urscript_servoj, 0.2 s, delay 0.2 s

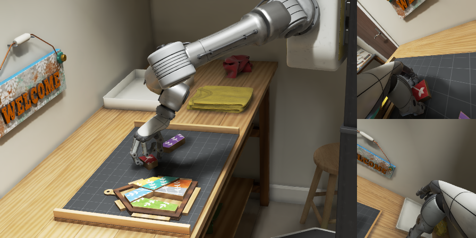R joints 110 36 -68 89 -103 93 -105, 587 61 500, 0 0 -100, 100 0 0, 104, tips 9 -10 133, 25 112 135, 7 113 135, -11 113 131. L joints 49 72 -78 114 -144 84 -55, 486 405 38, 0 0 -100, -51 -86 0, 54, tips 13 -16 134, 26 -86 136, 7 -86 136, -11 -43 71. Torso joints 793. Camera -434 1804 890, 46 -80 -40, -88 -47 -6
servoj([1.9147, 0.6360, -1.1806, 1.5452, -1.7903, 1.6151, -1.8355]) # right
rq_move(0) # right
set_thumb([0.009, -0.010, 0.133]) # right
set_index([0.025, 0.112, 0.135]) # right
set_middle([0.007, 0.113, 0.135]) # right
set_ring([-0.011, 0.113, 0.131]) # right
servoj([0.8595, 1.2545, -1.3596, 1.9810, -2.5060, 1.4685, -0.9580]) # left
rq_move(123) # left
set_thumb([0.013, -0.016, 0.134]) # left
set_index([0.026, -0.086, 0.136]) # left
set_middle([0.007, -0.086, 0.136]) # left
set_ring([-0.011, -0.043, 0.071]) # left
set_torso([0.793])

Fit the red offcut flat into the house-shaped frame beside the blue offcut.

rq_move(190) # left
set_thumb([0.014, -0.024, 0.134]) # left
set_index([0.026, -0.076, 0.136]) # left
set_middle([0.007, -0.077, 0.135]) # left
set_ring([-0.011, -0.043, 0.070]) # left
